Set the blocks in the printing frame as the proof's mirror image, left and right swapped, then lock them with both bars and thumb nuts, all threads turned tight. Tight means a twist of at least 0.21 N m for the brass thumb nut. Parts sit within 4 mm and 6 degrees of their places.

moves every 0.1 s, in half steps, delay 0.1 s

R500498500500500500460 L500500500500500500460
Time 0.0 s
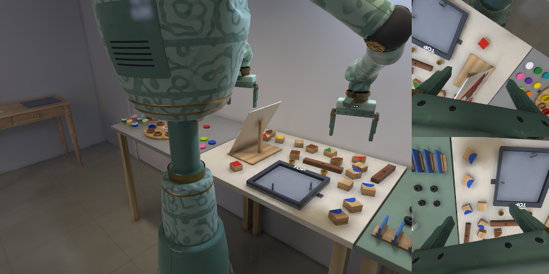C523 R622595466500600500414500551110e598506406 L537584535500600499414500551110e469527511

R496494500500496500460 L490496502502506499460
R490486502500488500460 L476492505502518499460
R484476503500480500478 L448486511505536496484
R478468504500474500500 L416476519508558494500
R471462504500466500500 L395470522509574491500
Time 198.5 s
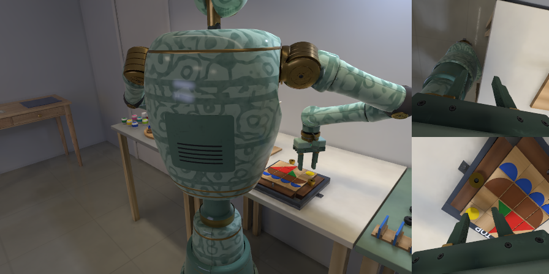C523 R597639496500600500403500476045e638559441 L492639521500600500578500563049e423569535

R497502579500420500500
R497502579500420500500
R497504579500420500500
R497508576500420500500
R497512574502422499500
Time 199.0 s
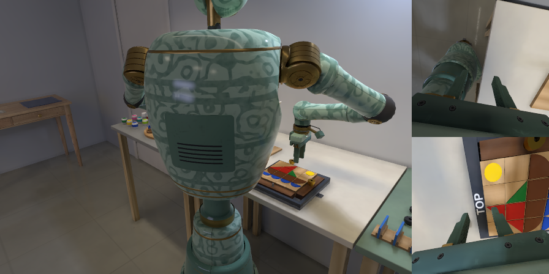C523 R597641516500600499440499420045e633566454 L492639521500600500578500563049e423569535

R496518572503424501500
R497522565501432502500
R499522547502450499500
R499520527502470499500
hold
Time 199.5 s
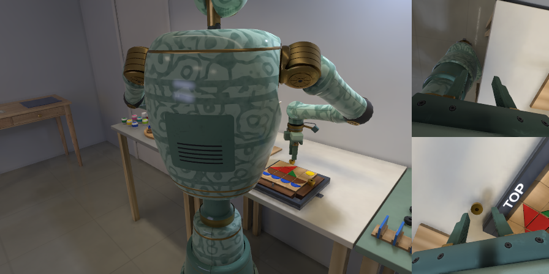C523 R596646532500600500495500400045e626572468 L492639521500600500578500563049e423569535

R501502502502498499500
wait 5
R500500500
hold
hold
R500520500
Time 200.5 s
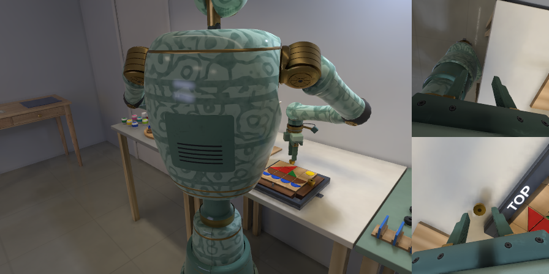C523 R596647533500600500498500400045e625573469 L492639521500600500578500563049e422569535

R499538503
R499534503
R500520500500500500474
hold
hold
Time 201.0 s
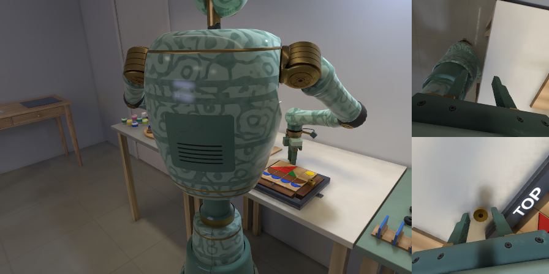C523 R596654534500600500498500400027e622576470 L492639521500600500578500563049e422569535

hold
hold
R500490500
R500478500
R500456500
R499440498
